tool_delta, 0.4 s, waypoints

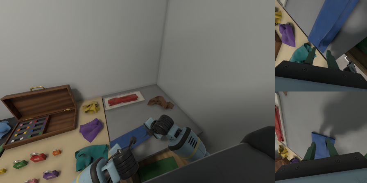R 64 591 371, -28 87 41, 68 48 -56, 36. L -103 587 227, -30 84 45, 66 52 -54, 36. Base. Head -17 37. Camera 1457, 0 60 80, 100 0 0

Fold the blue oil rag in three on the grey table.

R504492500490486454500 L505484505484489453500 B500500500
